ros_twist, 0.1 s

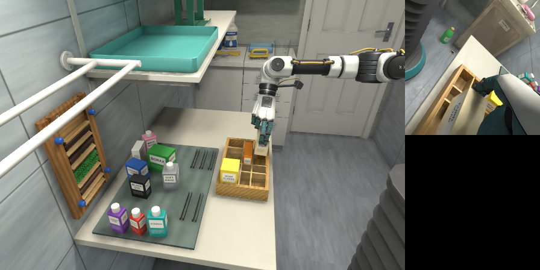R 366 -479 163, 9 -7 -99, 14 99 -5, 87, tips 15 -3 124, 24 99 125, 6 99 125, -10 43 56, -22 42 50. Base. Camera 518 379 696, 7 -84 -54, -100 -7 -2

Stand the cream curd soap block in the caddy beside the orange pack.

twist: {linear: {x: -0.005, y: 0.005, z: -0.141}, angular: {x: -0.04, y: -0.15, z: 0.00}}
gripper: {position: 0.073}
thumb: {thumb_x: 0.000, thumb_y: 0.000, thumb_z: 0.000}
index: {index_x: 0.000, index_y: 0.000, index_z: 0.000}
middle: {middle_x: 0.000, middle_y: 0.000, middle_z: 0.000}
ring: {ring_x: 0.000, ring_y: 0.000, ring_z: 0.000}
little: {little_x: 0.000, little_y: 0.000, little_z: 0.000}
cmd_vel: {linear: {x: 0.000, y: 0.000}, angular: {z: 0.00}}
